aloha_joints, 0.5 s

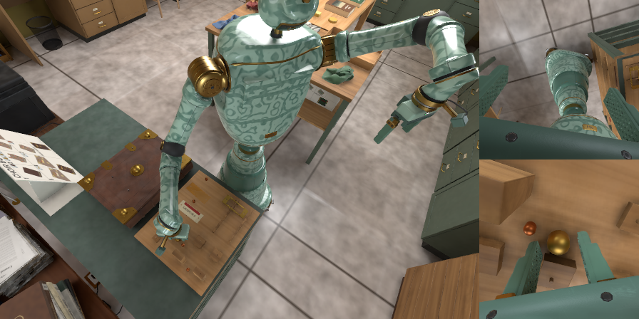R joints 4 30 15 84 67 -115 52, 343 -498 29, 0 0 -100, -50 -86 0, 42. L joints 134 35 -113 91 161 -114 88, 445 194 507, 0 0 -100, 0 -100 0, 110. Torso joints 487. Base. Camera 638 -447 1008, -46 29 -84, 41 91 8
[2.343, 0.611, -1.968, 1.587, 2.812, -1.990, 1.529, 1.00, 0.067, 0.522, 0.265, 1.465, 1.163, -2.014, 0.914, 0.38, 0.487, 0.000, 0.000, 0.000]

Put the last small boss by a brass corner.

[2.345, 0.608, -1.968, 1.582, 2.816, -1.994, 1.529, 1.00, 0.070, 0.519, 0.257, 1.441, 1.142, -1.977, 0.891, 0.00, 0.487, 0.000, 0.000, 0.000]
